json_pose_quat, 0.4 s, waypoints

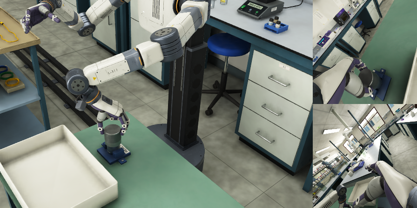R 613 -57 1171, 10 98 -15, 99 -9 8, 96, tips 15 -12 123, 21 106 124, 4 106 125, -13 107 122, -28 104 102. L 588 372 907, 0 0 -100, 83 -56 0, 52, tips 15 -12 125, 24 -80 126, 6 -80 127, -10 -40 66, -22 -39 60. Camera 1098 1234 1710, -52 -64 -57, -78 62 2
{"right": {"position": [0.613, -0.057, 1.171], "rotation": [0.418, -0.543, -0.530, -0.499], "gripper": 0.096, "thumb": [0.015, -0.012, 0.123], "index": [0.021, 0.106, 0.124], "middle": [0.004, 0.106, 0.125], "ring": [-0.013, 0.107, 0.122], "little": [-0.028, 0.104, 0.102]}, "left": {"position": [0.588, 0.372, 0.907], "rotation": [0.001, 0.883, 0.469, 0.000], "gripper": 0.052, "thumb": [0.015, -0.012, 0.125], "index": [0.024, -0.080, 0.126], "middle": [0.006, -0.080, 0.127], "ring": [-0.010, -0.040, 0.066], "little": [-0.022, -0.039, 0.060]}}

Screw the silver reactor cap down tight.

{"left": {"position": [0.589, 0.372, 0.908], "rotation": [0.000, 0.971, 0.237, -0.001], "gripper": 0.035, "thumb": [0.017, -0.047, 0.116], "index": [0.022, -0.062, 0.122], "middle": [0.006, -0.061, 0.120], "ring": [-0.010, -0.040, 0.063], "little": [-0.021, -0.040, 0.058]}}
